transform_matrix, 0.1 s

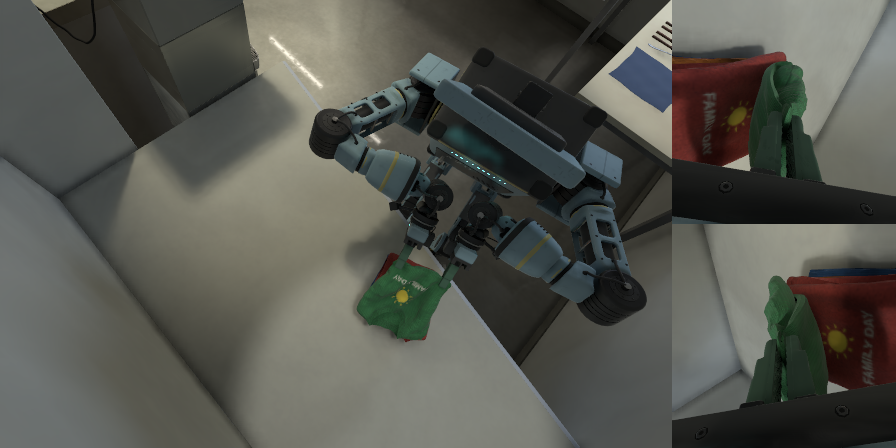R 507 -35 186, 74 10 -66, -66 -9 -75, 7. L 482 88 184, 73 9 -67, 67 9 74, 6. Base. Camera 885 -76 1117, -36 -16 -92, -57 82 8
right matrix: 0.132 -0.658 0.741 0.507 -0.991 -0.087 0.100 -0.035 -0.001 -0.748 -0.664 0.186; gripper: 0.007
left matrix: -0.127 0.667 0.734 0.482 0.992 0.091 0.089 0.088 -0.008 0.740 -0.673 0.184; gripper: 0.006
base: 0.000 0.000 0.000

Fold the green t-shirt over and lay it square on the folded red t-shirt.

right matrix: 0.132 -0.645 0.752 0.497 -0.991 -0.085 0.102 -0.036 -0.002 -0.759 -0.651 0.176; gripper: 0.008
left matrix: -0.127 0.656 0.744 0.472 0.992 0.090 0.090 0.086 -0.008 0.750 -0.662 0.172; gripper: 0.005
